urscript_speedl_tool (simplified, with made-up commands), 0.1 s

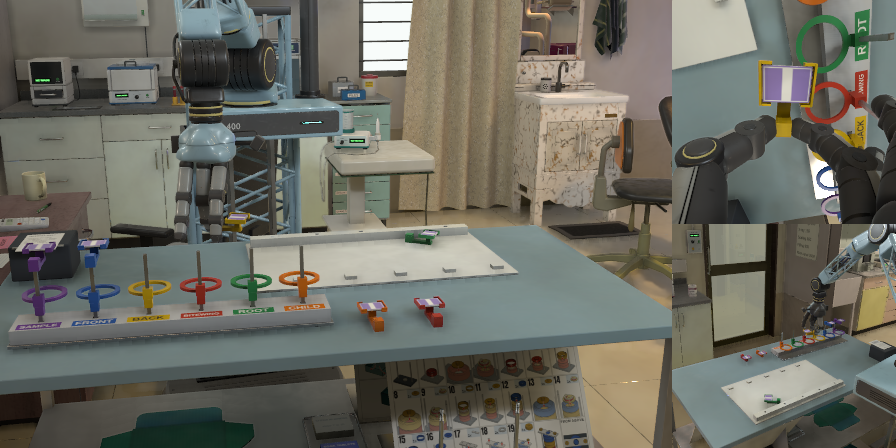R -231 360 1343, 1 100 -3, -9 -3 -100, 9, tips 0 -18 175, 30 94 176, 0 15 177, -30 102 174. Base. Camera 524, 0 27 96, 100 1 0

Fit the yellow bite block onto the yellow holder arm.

speedl(in_tool([-0.071, 0.080, -0.018, 0.03, 0.12, -1.18]), a=5)
rq_move(255)
set_thumb([0.000, 0.000, 0.000])
set_index([0.000, 0.000, 0.000])
set_middle([0.000, 0.000, 0.000])
set_ring([0.000, 0.000, 0.000])
set_base([0.000, 0.000, 0.00])
